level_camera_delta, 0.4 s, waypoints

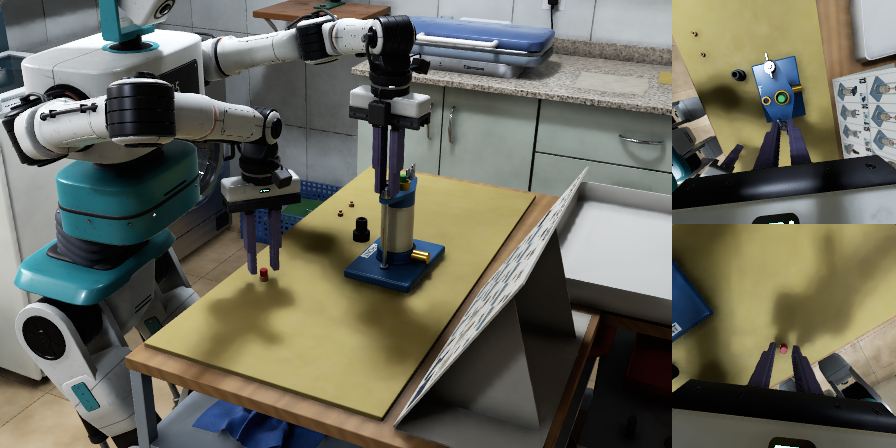R -126 671 1266, 0 100 0, -93 0 -37, 30. L 91 524 1277, 0 100 0, 85 0 -53, 15. Base. Camera 713, 0 42 91, 100 -1 0

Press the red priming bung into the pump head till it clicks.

R500507500500500500499 L500500500500502500485 B500500500
